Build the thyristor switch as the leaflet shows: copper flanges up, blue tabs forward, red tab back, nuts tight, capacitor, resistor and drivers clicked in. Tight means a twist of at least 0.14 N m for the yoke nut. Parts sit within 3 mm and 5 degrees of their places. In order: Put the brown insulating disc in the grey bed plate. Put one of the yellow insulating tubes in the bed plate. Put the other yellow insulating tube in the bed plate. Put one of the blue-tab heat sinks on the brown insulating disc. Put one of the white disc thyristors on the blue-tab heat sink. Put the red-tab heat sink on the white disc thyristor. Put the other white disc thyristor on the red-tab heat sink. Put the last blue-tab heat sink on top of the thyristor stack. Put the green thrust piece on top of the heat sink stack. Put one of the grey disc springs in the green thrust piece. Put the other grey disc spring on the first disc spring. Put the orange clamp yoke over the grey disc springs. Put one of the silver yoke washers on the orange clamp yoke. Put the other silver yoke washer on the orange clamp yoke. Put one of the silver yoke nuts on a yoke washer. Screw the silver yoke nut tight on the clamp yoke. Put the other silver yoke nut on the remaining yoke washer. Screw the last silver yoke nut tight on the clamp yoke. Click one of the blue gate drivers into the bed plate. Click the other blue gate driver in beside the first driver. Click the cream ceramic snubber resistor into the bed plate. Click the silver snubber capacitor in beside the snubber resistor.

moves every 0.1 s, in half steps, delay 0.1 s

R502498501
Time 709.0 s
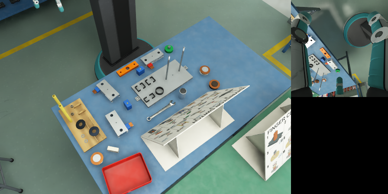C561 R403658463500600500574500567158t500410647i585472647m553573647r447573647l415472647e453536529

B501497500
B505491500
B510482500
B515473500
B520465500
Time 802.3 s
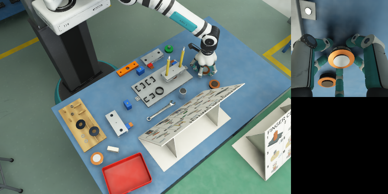C561 R575752434508600499599492487060t500466646i533489646m523532646r476533647l467489646e480650461

Rt500504500i496502500l504501500
Rt500504500i496502500l504501500
Rt500504500i496502500l504501500
Rt500504500i496501500l504501500
Rt500504500i496501500l504501500
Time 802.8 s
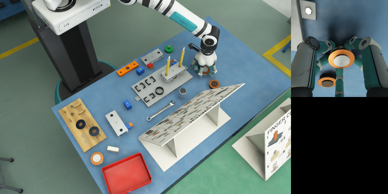C561 R575752434508600499599492487056t500473646i527491646m524533646r476534647l472491647e480650461

Rt500504500i501500500l499500500
Rt500504500i501500500l499500500
Rt500504500
Rt500503499i494502498m497496499r503495499l507502498
Rt500508496i485504494m492488496r509488496l515505494
Rt500513492i478507489m487481492r514481492l522507489
Rt500514492m487482491r513482491l522507488
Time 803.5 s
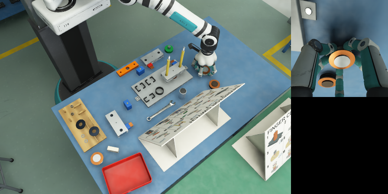C561 R575752434508600499599492487049t500478646i525492646m522531646r477531646l474492646e480650461

Rm487484492r512483492l521507489
Rt500512493
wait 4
R497494500
hold
hold
R496490499
R496470499
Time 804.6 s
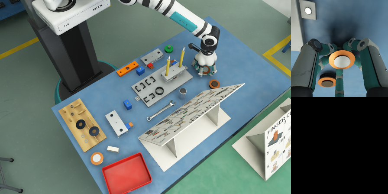C561 R575752434508600499599492487048t500479645i525492645m522530646r478530646l475491646e480649461

R497446500
R494414501
R492392501500502500500
R486378502500504500500
R479376504500504500500
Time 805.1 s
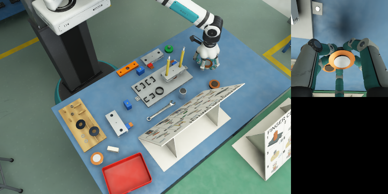C561 R575731434508600499599492486048t500479645i525492645m522530646r478530646l475491646e476632462

R469374504498508499500
R456378504498512499500
R438392508498516499500
R420414509497522498500t500511494i480506489m488484492l520507489
R403444511497528498500
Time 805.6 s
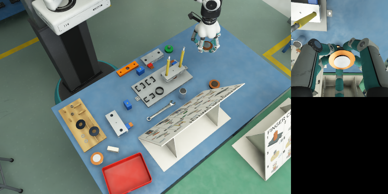C561 R565703435509600497597490477048t500479645i525492645m522530646r478530646l475491646e466609465

R393468511495532496500
R394478504494540495500
R401478494495546494500
R429482483496546492500
R460488474495544491500
